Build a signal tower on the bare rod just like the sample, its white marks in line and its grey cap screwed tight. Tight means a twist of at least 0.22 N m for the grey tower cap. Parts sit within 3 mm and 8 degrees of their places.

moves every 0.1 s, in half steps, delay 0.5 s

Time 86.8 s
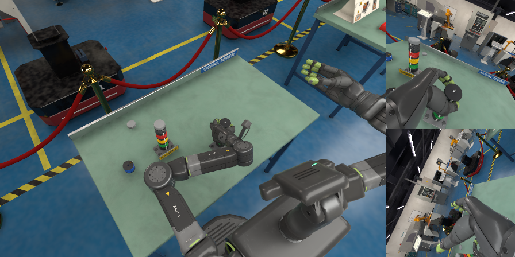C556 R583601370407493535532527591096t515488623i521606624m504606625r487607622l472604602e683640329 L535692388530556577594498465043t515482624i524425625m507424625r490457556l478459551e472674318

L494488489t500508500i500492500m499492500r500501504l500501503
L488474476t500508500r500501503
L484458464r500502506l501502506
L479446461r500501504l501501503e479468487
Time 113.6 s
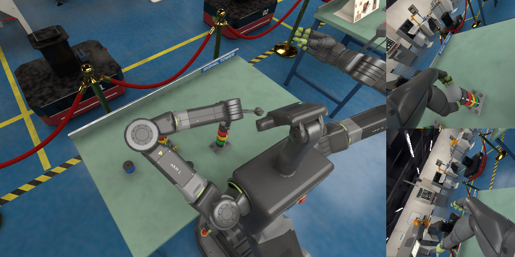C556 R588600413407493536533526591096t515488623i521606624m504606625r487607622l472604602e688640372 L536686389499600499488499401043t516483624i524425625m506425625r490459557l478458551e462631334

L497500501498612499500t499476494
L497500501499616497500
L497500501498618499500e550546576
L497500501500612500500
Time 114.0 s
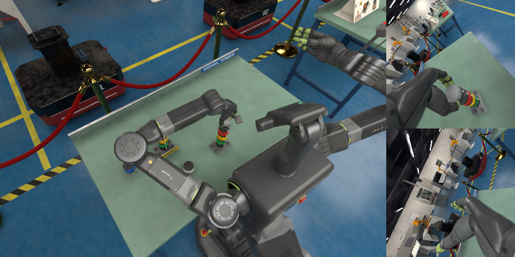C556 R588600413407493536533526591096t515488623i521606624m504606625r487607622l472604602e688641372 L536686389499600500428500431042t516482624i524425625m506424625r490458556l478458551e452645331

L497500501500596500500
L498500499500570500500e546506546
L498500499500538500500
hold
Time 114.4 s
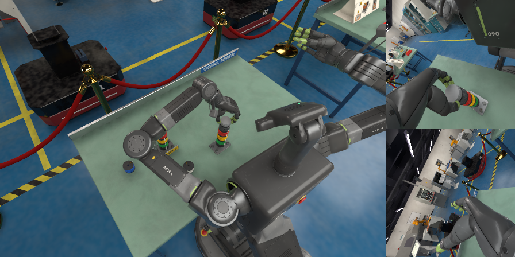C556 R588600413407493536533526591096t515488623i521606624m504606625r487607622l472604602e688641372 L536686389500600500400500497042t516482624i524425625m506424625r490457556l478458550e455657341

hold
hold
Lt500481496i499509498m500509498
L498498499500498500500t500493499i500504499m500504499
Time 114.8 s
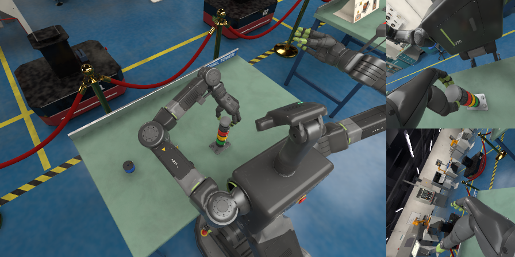C556 R588601413407493536533527591096t515488623i521606624m504606625r487607622l472604602e688641372 L536686389500600500414500551042t516482624i524425625m506424625r490457556l478458550e465662352

L498498499500496500500t500501500i500499500m500499500
L497498501500492500500t500501500
L497500501500476500500t500501500i499498500m500498500
L498500499500454500500t500501500i500498500m500498500
L498500499500424500500t500505500i500495500m500495500r500500501l500500501e453482449
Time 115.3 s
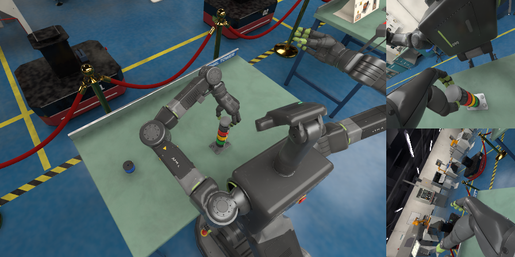C556 R588601413407493536533526591096t515488623i521606624m504606625r487607622l472604602e688640372 L536686389500600500416500554043t516482624i524425625m506424625r490457556l478458550e466661353

L498498499500402500500t500506500i500494500m500495500r500500503l500502504
L498498499500388500500t500504500i500496500r500501504l501503504
L498498499501384498500t500501500r500502506l500501504
L498498499503386499500r500501504l500500502e472430431
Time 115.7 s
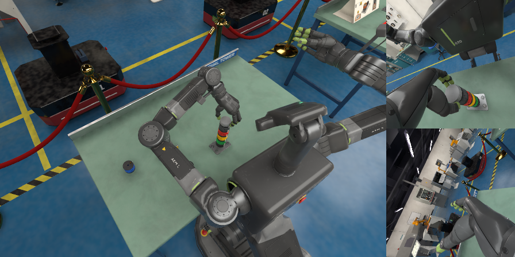C556 R588601413407493536533527591096t515488623i521606624m504606625r487607622l472604602e688640372 L536686389500600500410500544048t515485625i524423625m506422625r490457556l478458550e465661352

L498496499503390499500r499500503l500500502e490408438
L500496500503394499500r500500502
L498498499501398498500r500500502l500500502
L497498501501396498500r500500502e542408491
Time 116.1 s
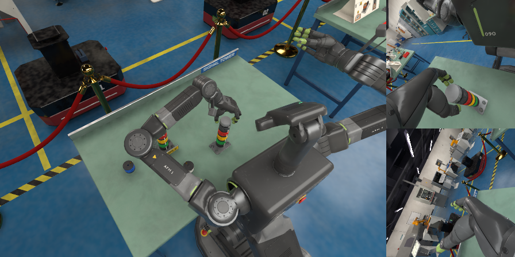C556 R588601413407493536533526591096t515488623i521606624m504606625r487607622l472604602e688640372 L536686389499600499402499482058t515490625i524417625m506417625r490458560l479461554e456657341

L497498501500392500500l500500502
L497498501500388500500r500501501
L497500501500386500500r500501501l501500501e594418535
L497500501500384500500
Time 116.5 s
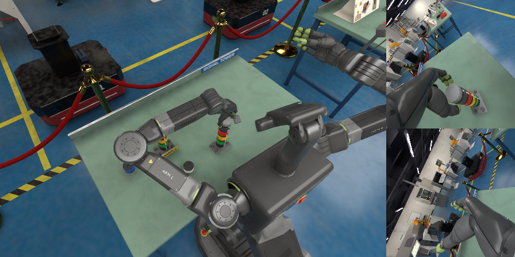C556 R588601413407493536533526591096t515488623i521606624m504606625r487607622l472604602e688641372 L536686389499600500438500422058t515490625i524417625m506417625r490459564l478460557e453642330

L496498500502382501500
L496498499500382500500e614450543
L496500499500382500500l500501501
L496500499498382499500
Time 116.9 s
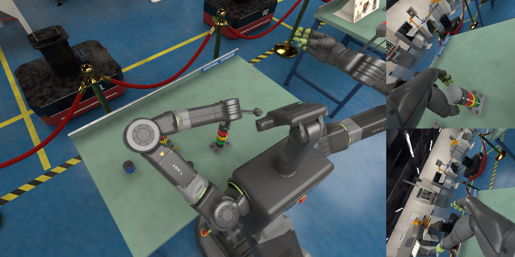C556 R588600413407493536533526591096t515488623i521606624m504606625r487607622l472604602e688640372 L536686389500600500504500400058t515490625i524417625m506417625r490460566l478460559e463625330

L498500499498382499500e567524563
L498498499498390499500e535552570
L496502499497406501500
L496500499497434501500e519528533
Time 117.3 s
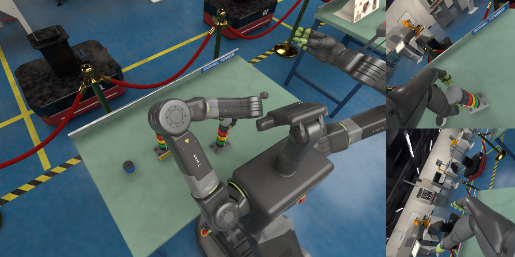C556 R588600413407493536533527591096t515488623i521606624m504606625r487607622l472604602e688640372 L535685389500600501572500431058t515490625i524417625m506417625r490460566l479460559e483613338

L498500499500466500500
hold
hold
hold
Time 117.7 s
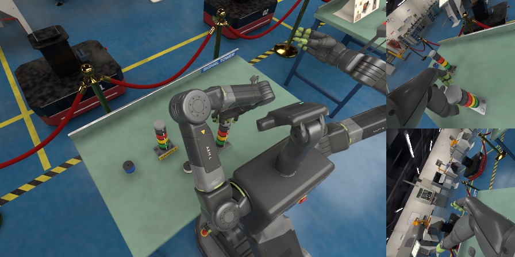C556 R588601413407493536533527591096t515488623i521606624m504606625r487607622l472604602e688640371 L535685389500600501600500499058t515490625i524417625m506417625r490460566l479461560e496615348

L496500499t500498500i500502500m500502500
L496500499498502499500t500492500i500508500m500508500
Lt500497500i500504500m500504500
L496498499500506500500t500489499i499505500m500504499r500500499l500499499
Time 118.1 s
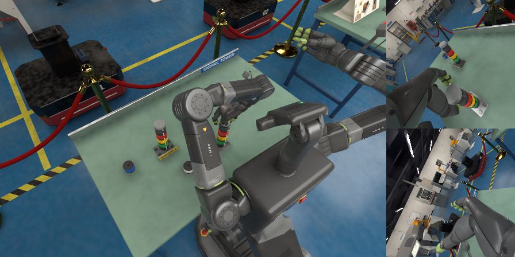C556 R588600413407493536533526591096t515488623i521606624m504606625r487607622l472604602e688640371 L535685389500600501598500520058t515490625i524417625m506417625r490460566l479461560e498618352

L496498499500524500500t501476495i499509498m500509497r500500497l501500497
L496498500500546500500t503463489i498516496m499515495l501500497
L496498500500576500500t503461487i499516496m499515495r500500497l501499497e470492479
L494498500500600500500t503459486i498520496m500519495r500500497l501500497e461476458
L494498500500614500500t502460486r500500497l500500498
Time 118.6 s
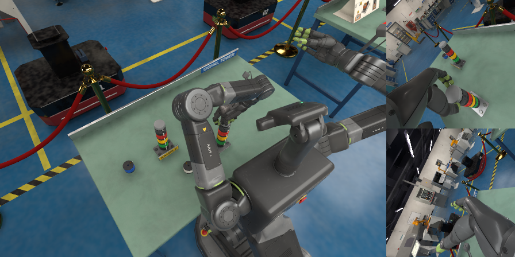C556 R588601413407493536533526591096t515488623i521606624m504606625r487607622l472604602e688640371 L535686389500600500598500519049t516486625i524423625m506422625r490460566l479461560e498619352

L493498502500618500500t502462487i498518496m500517495r500500497l500500498
L495500502500618500500t500466490i499515497m500514496r500499497l500500498
L496500500500618500500t499472493i499512498m500511497l500499498
L497500501500618500500t499477495i499510498m500509498r500499498l500499498
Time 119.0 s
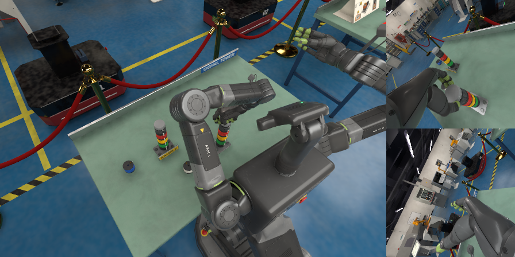C556 R588601413407493536533527591096t515488623i521606624m504606625r487607622l472604602e688640371 L536686389500600500600500493042t516482624i523425625m505425624r490460563l479461557e495618350

L497500501501618498500t498481496i499508498m500508498r500499498
L497500501501616498500t498483497i499507499m500507499l500499499
L496500499501614498500r499499499l500499499
L496500499500612500500t499478495i499510498m500509497r499499499e440580472
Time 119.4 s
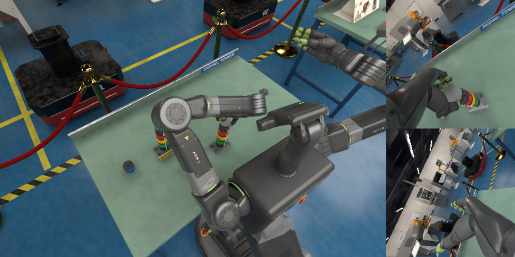C556 R588600413407493535533526591096t515488623i521606624m504606625r487607622l472604602e688640371 L536686389500600500568500427042t517482624i524426625m506426625r490460559l479460554e481619342

L496500499500610500500t500475494i499512497m500511496r500498499
L497500501501608498500t500475494i498513497m500512496e476566501
L496500500501604498500t500473493i498514497m500514496
L496500500501606498500t501471492i498514497
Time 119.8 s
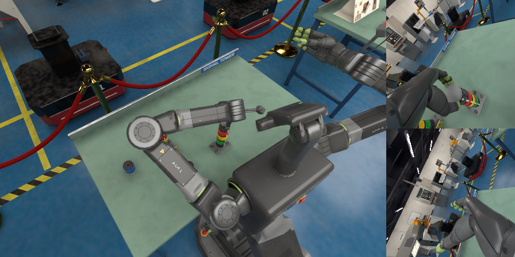C556 R588600413407493535533526591096t515488623i521606624m504606625r487607622l472604602e688640372 L536686389500600500498500400043t516483624i524425625m506425625r490459557l478459552e461632335

L496500499498612499500i498515497m500514496
L498500499498616499500e535556568
L498500499498618499500
L496500499500602500500
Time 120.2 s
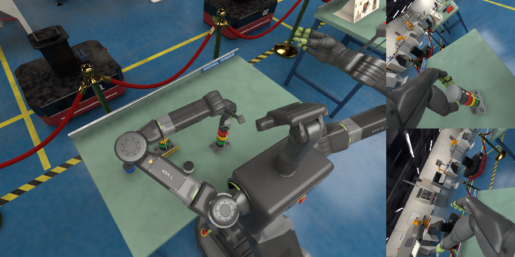C556 R588601413407493536533527591096t515488623i521606624m504606625r487607622l472604602e688641372 L536686389499600500433499426042t516482624i524425625m506425625r490457556l478459551e452646331

L496500499500570500500t501473493i499514498e540512546
L498500499500540500500
L496498499500526500500t501474494m500513497
L496500499500524500500t501475494i498513497m500512497
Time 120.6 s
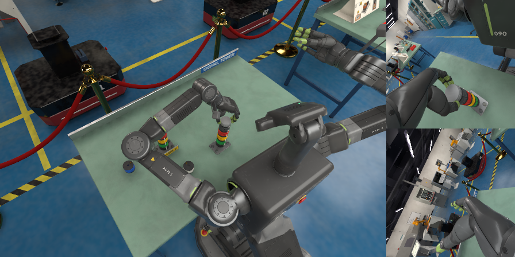C556 R588600413407493536533527591096t515488623i521606624m504606625r487607622l472604602e688640372 L536686389499600500401499488042t516482624i523425625m506424625r490457556l478459551e455658341

L498500499500524500500t502476495i498512498
L498500499499520502500t502478495i498511498m500512497
hold
Lm500511497
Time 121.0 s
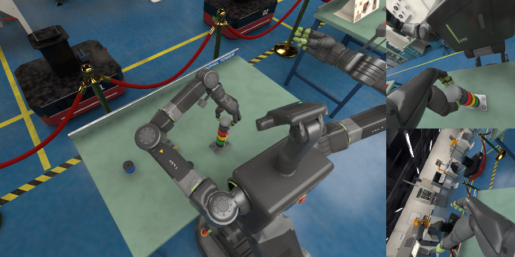C556 R588601414407493536533527591096t515488623i521606624m504606625r487607622l472604602e688640372 L536686389500600500408500539042t515482624i524425625m506425625r490457556l478459551e463662350

Lt502477495
hold
Lt502480496i499510498m500510498
Lt501492499i500504499m500504499
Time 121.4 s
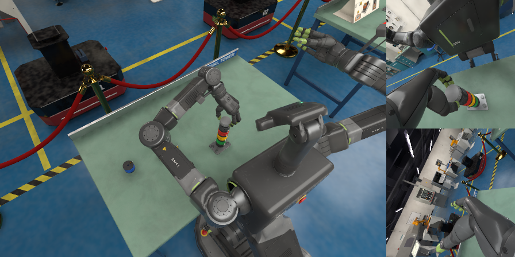C556 R588601413407493536533527591096t515488623i521606624m504606625r487607622l472604602e688640371 L536686389500600500415500552043t515482624i524425625m506424625r490457556l478459551e466662353

L499498497500498500500t500501500i500499500m500499500
L499498497500496500500t500501500i500499500
L498500499500494500500t500501500i500498500m500498500
L498500499500478500500t500501500i500497500m500498500
L498500499500458500500t500505500i500495500m500495500r500501501l500500501e471492471
L498498499501426498500t500506500i500495500m500495500r500502504l500500503
L496498499502402501500t500504500l500501503
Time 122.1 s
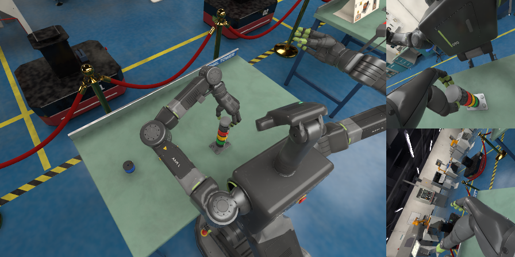C556 R588601413407493536533527591096t515488623i521606624m504606625r487607622l472604602e688640371 L536686389500600500415500553046t515484625i524424625m506423625r490457556l478459551e466662354

L498498499503388499500t500501500r500501506l501502505e444464424
L498498499501384498500r500501505l500501503
L500498500501386498500r500501504l500500503
L500498500501390498500l500500502e489414442
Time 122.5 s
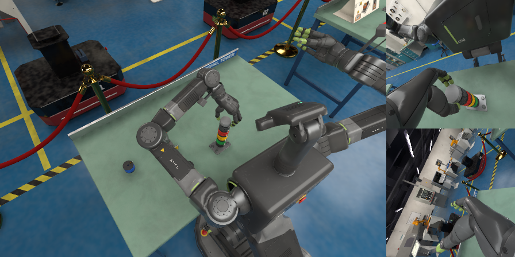C556 R588601414407493536533527591096t515488623i521606624m504606625r487607622l472604602e688640372 L536686389499600500407500536053t515487625i524420625m506419625r490458557l478459552e464662351

L500496500503396499500r500500502l501501503
L498496499503398499500e521402468
L498500499501396498500
L497498501501392498500
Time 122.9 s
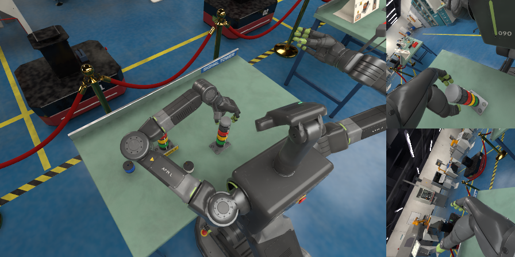C556 R588600413407493536533526591096t515488623i521606624m504606625r487607622l472604602e688640372 L535686389499600500406499465058t515490625i524417625m506417625r490460563l478460557e454655338

L497498501500388500500e576412526
L497498501500386500500
L497498501500384500500e606422542
L496498500500382500500
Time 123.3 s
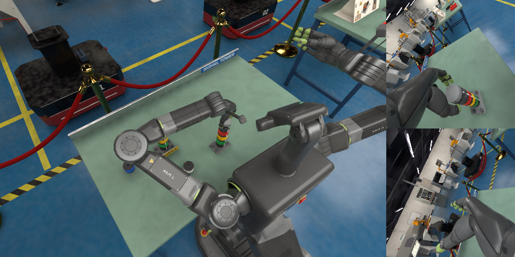C556 R588601413407493536533526591096t515488623i521606624m504606625r487607622l472604602e688640372 L536686389499600500450500413058t515490625i524417625m506417625r490460566l479461560e454639329

L496500500500382500500e614446543
L496500499500382500500
L496500499500382500500
L499500497498382499500e569520560
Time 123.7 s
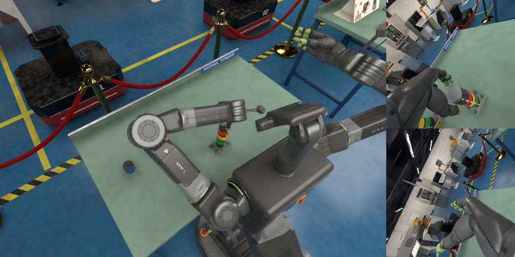C556 R588600413407493536533527591096t515488623i521606624m504606625r487607622l472604602e688641372 L536686389500600500521500402058t515490625i524417625m506417625r490460566l479461560e466623332

L498500499498388499500e550534559
L498500499498404499500
L496500500498430499500
L498500499498462499500
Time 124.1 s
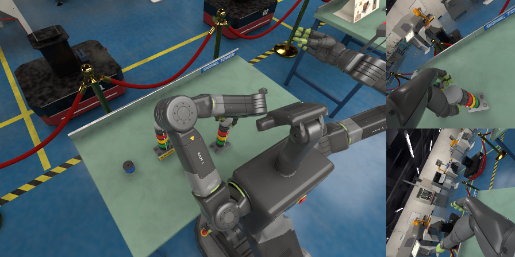C556 R588600413407493536533527591096t515488623i521606624m504606625r487607622l472604602e688640372 L535686389500600501583500445058t515490625i524417625m506417625r490460566l479461560e487612340

hold
hold
hold
L498500499500502500500t500499500i500502500m500501500
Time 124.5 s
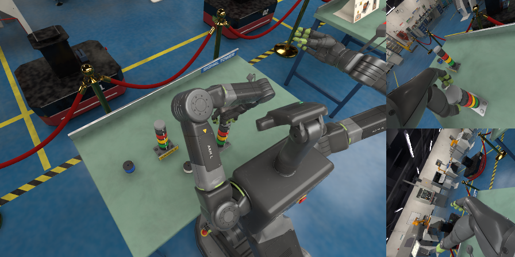C556 R588601413407493536533527591096t515488623i521606624m504606625r487607622l472604602e688640371 L535686389500600501599500510058t515490625i524417625m506417625r490460566l479461560e498616349

Lt500493500i500507500m500507500
L498498499500504500500i500507500m500508500
L496498499500508500500t501490499m500504500r500500499l500500499
L496498500500524500500t502477496i499509499m500508498r500500497l500500497
L496500500500546500500t503464489i498516496m500514495
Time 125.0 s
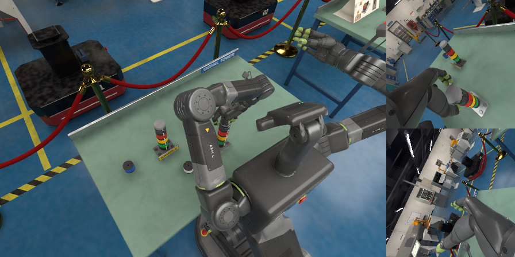C556 R588600413407493536533526591096t515488623i521606624m504606625r487607622l472604602e688640371 L535686389500600500598500521058t515490625i524417625m506417625r490460566l479461560e500616351

L496498500500576500500t503461487i498517496m500515495r500500497l501499497
L494498500500600500500t503459486i498521495m500519494r500500497l501499497
L493498502500614500500t502461487
L495498502500616500500t502464488i498519495m500517495r499500497l500500498e414514462
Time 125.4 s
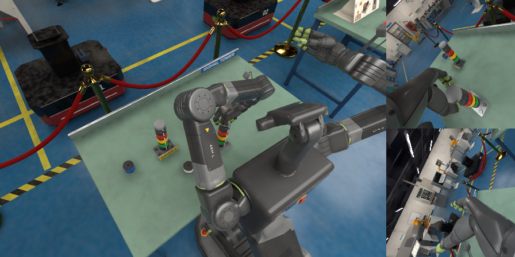C556 R588601413407493536533527591096t515488623i521606624m504606625r487607622l472604602e688640371 L535686389500600500598500518046t515485625i524424625m506424625r490460566l479461560e500616351

L495500502500618500500t501468491i498515497m500514497l500500498
L497500501500618500500t500473493i499512497m500511497r500499497l500500498
L497500501500618500500t500477495i499511498m500509498l500499498e394556453
L497500501500618500500t500481496i499509499m500508498r500499498
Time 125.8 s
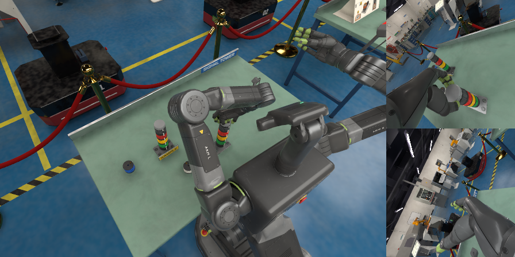C556 R588600413407493536533526591096t515488623i521606624m504606625r487607622l472604602e688640371 L536686389500600500597500475042t516482624i524425625m506425624r491460562l479460555e493616348

L497500501501616498500t500482496r499499499l500499499
L498500499501614498500t500483497m500508498l500499499e419584461
L498500499501612498500t501480496i498511498m500510498r500498499
L498500499500608500500t501476494i498512497m500511497
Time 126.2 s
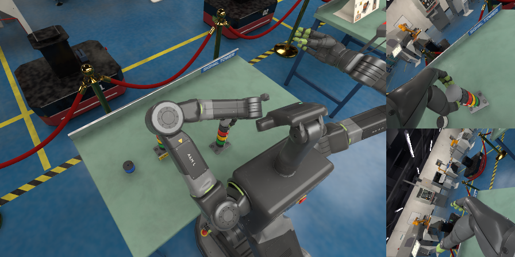C556 R588600413407493535533526591096t515488623i521606624m504606625r487607622l472604602e688640371 L536686389500600500553500415042t516482625i524425625m506425625r490460558l479460553e476621341

L498500499498608499500i498513497e471594512
L498500499499608497500t502475494m499512497
L496500499499610497500t502474493i499513497
L496500499500614500500t502473493i499514497m500513496
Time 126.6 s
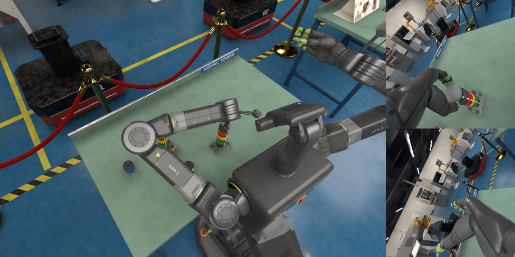C556 R588600413407493535533526591096t515488623i521606624m504606625r487607622l472604602e688641372 L536686389499600500479500402043t515482624i524425626m506424625r490459557l478459551e458635332

L498500499500618500500e540550568
L499500497500618500500
L497500497500608500500
L497500497500592500500e556510559
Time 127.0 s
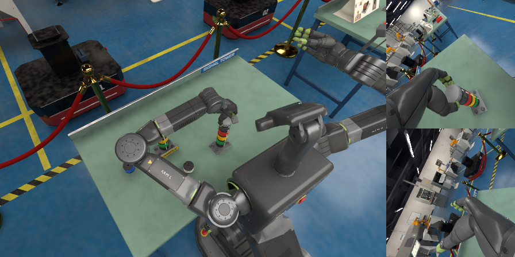C556 R588601413407493536533527591096t515488623i521606624m504606625r487607622l472604602e688641372 L536686389499600500421499439042t515482624i524425625m506425625r490457556l478458551e452651334

L497498497500564500500t503475494i498513498m500512497
L497498497502534501500
hold
hold
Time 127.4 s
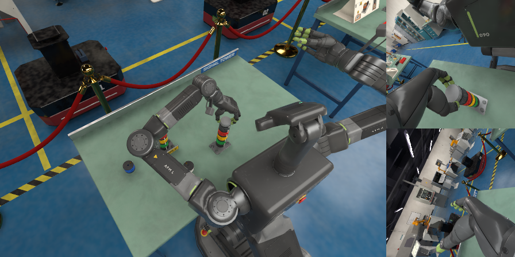C556 R588600414407493536533527591096t515488623i521606624m504606625r487607622l472604602e688641372 L536686389500600500401500510042t515482624i525425625m506425625r490457556l478458551e458662345

Lt503476495i498512498m500511497
L498498499500500500500t503477495
hold
hold
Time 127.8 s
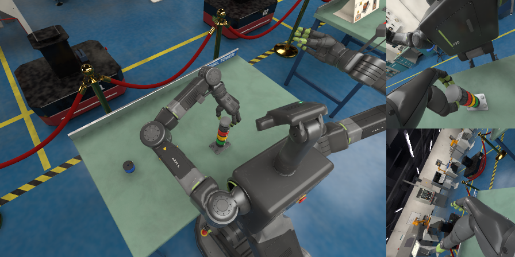C556 R588601414407493536533527591096t515488623i521606624m504606625r487607622l472604602e688640371 L536686389500600500415500553042t514482624i524426625m506425625r490457556l478458551e466664354

hold
L497500497500498500500t502480496i499510498m500509498
L497500497499496502500t501492499i500504499m500504499
Lt500501500i500499500m500499500
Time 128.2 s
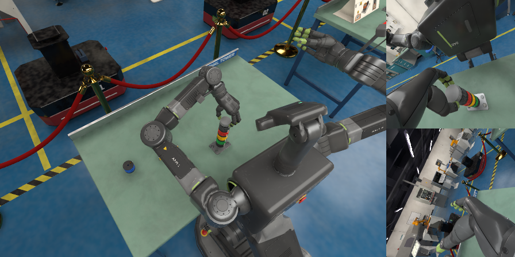C556 R588601413407493536533527591096t515488623i521606624m504606625r487607622l472604602e688640371 L536686389501600500416500555043t515482624i524425626m506425625r490457556l478458551e467664354

L498500499499492502500m500499500
L498500499500476500500t501501500i500498500m500498500
L498500499502452501500t501501500i500498500m500498500
L496498499502424501500t501504500i500495500m500496500e450486448
L498498499500400500500t501506500i500494500m500495500r500501502l500501501
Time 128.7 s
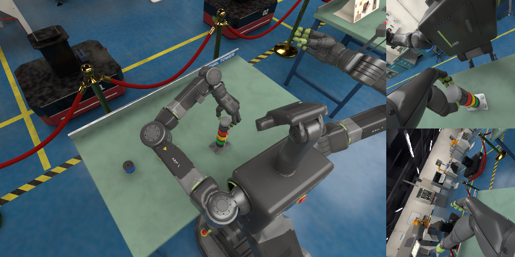C556 R588601414407493536533527591096t515488623i521606624m504606625r487607622l472604602e688640371 L536686389500600500415500553044t514483624i524425625m506424625r490457556l478458551e466664354

L498498499501386498500t500504500r500502506l501502505
L498498499501384498500t500501500r500501504l500502504
L498496499503388499500r500503504l500500504e468434434
L499498502503390499500r500502504l500501504
